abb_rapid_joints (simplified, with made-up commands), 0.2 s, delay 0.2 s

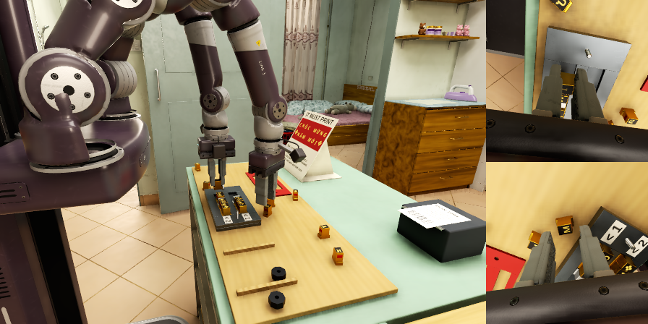R joints -19 33 30 92 1 25 -111, 425 -62 63, -1 0 -100, -77 -64 1, 32. L joints -27 19 38 111 -3 13 -60, 321 57 74, -1 1 -100, 100 1 -1, 17. Torso joints 684. Base. Camera 204 -662 375, 25 91 -32, 97 -26 0
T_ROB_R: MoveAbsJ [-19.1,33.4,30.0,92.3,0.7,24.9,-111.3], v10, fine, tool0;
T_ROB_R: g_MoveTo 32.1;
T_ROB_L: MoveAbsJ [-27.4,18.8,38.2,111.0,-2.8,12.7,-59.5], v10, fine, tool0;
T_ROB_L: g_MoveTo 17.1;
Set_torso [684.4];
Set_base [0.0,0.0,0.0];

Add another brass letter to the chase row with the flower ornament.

T_ROB_R: MoveAbsJ [-19.3,33.4,30.1,92.3,0.0,24.6,-110.5], v10, fine, tool0;
T_ROB_L: MoveAbsJ [-28.1,21.4,39.2,109.2,-1.0,10.6,-60.7], v60, fine, tool0;
T_ROB_L: g_MoveTo 0.1;
Set_base [0.1,0.0,0.0];
